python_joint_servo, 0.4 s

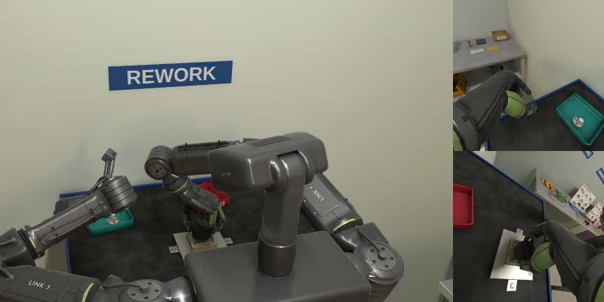R joints 109 -8 -112 63 113 -116 170, 462 -6 61, -1 -1 -100, -28 -96 2, 44, tips 15 14 125, 24 73 126, 6 73 126, -10 40 66, -21 39 60. L joints 85 59 -69 130 45 -116 145, 479 303 127, 61 -10 -79, -17 -99 0, 13, tips 15 -27 124, 15 -66 126, 6 -44 74, -10 -40 66, -22 -39 60. Torso joints 410. Base. Camera -625 340 867, 84 -31 -45, -32 -95 6
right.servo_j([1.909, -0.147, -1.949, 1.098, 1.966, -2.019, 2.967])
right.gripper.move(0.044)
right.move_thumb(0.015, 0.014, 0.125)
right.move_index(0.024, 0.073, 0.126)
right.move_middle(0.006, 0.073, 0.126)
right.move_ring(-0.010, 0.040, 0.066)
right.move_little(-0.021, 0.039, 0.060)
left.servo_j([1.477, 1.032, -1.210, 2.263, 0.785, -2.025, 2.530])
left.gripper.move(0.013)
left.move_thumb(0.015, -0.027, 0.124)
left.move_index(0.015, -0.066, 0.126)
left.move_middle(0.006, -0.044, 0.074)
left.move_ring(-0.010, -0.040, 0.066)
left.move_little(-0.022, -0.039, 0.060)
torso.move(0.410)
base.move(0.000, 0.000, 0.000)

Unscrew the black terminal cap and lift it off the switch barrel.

right.servo_j([1.914, -0.143, -1.947, 1.121, 1.946, -2.003, 2.951])
right.gripper.move(0.025)
right.move_thumb(0.019, 0.060, 0.108)
right.move_index(0.021, 0.050, 0.118)
right.move_middle(0.006, 0.052, 0.117)
right.move_ring(-0.010, 0.040, 0.061)
right.move_little(-0.020, 0.040, 0.055)
left.servo_j([1.477, 1.032, -1.210, 2.263, 0.785, -2.025, 2.529])
left.move_index(0.015, -0.067, 0.125)
left.move_middle(0.007, -0.043, 0.075)
left.move_ring(-0.010, -0.041, 0.066)
left.move_little(-0.021, -0.039, 0.060)
